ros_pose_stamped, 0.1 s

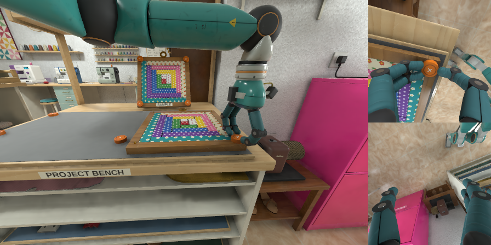R 294 -419 334, 0 0 -100, 0 100 0, 126, tips 0 -75 146, 12 74 147, -12 74 147. L 500 -20 38, 0 0 -100, -86 -51 0, 24, tips 0 23 130, 12 -19 130, -12 -19 131. Base. Head 18 22. Camera 188 28 198, 88 28 -37, 30 -95 0
right_pose: {position: {x: 0.2938, y: -0.4187, z: 0.3342}, orientation: {x: 0.001, y: -1.000, z: 0.002, w: 0.001}}
right_gripper: {position: 0.1261}
right_thumb: {thumb_x: 0.0000, thumb_y: -0.0749, thumb_z: 0.1456}
right_index: {index_x: 0.0115, index_y: 0.0737, index_z: 0.1467}
right_middle: {middle_x: -0.0115, middle_y: 0.0737, middle_z: 0.1467}
left_pose: {position: {x: 0.5000, y: -0.0201, z: 0.0381}, orientation: {x: -0.869, y: 0.495, z: -0.001, w: 0.002}}
left_gripper: {position: 0.0244}
left_thumb: {thumb_x: 0.0000, thumb_y: 0.0228, thumb_z: 0.1300}
left_index: {index_x: 0.0115, index_y: -0.0185, index_z: 0.1305}
left_middle: {middle_x: -0.0115, middle_y: -0.0189, middle_z: 0.1306}
base: {forward: 0.0000, left: 0.0000, turn_left: 0.000}
head: {pan: 0.309, tilt: 0.384}

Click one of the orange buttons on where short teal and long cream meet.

right_pose: {position: {x: 0.2943, y: -0.4185, z: 0.3345}, orientation: {x: 0.001, y: -1.000, z: 0.002, w: 0.001}}
right_index: {index_x: 0.0115, index_y: 0.0736, index_z: 0.1468}
left_pose: {position: {x: 0.4997, y: -0.0191, z: 0.0366}, orientation: {x: -0.869, y: 0.495, z: 0.000, w: 0.001}}
left_gripper: {position: 0.0276}
left_thumb: {thumb_x: 0.0000, thumb_y: 0.0253, thumb_z: 0.1300}
left_index: {index_x: 0.0115, index_y: -0.0210, index_z: 0.1305}
left_middle: {middle_x: -0.0115, middle_y: -0.0209, middle_z: 0.1306}
base: {forward: 0.0003, left: 0.0000, turn_left: 0.000}
